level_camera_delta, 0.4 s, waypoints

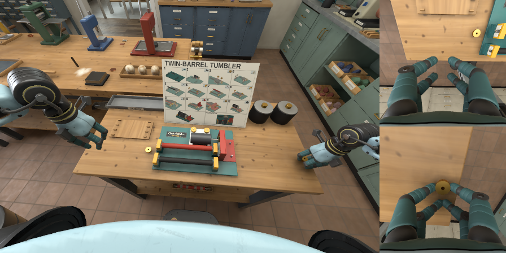R 498 564 216, 0 100 0, 100 0 4, 22, tips 19 -18 131, 19 19 131, -19 5 131, -19 -6 130. L -318 405 229, 0 100 0, 100 0 -7, 18, tips 18 17 131, 19 -17 131, -19 -17 131, -19 18 131. Base. Camera 581, 0 81 58, 100 0 0

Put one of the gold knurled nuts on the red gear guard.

R500453500500500500485t500508497i500486495m500489495r500511495 L500500500500500500499t500500500i500500500m500501500r500500500 B500500500
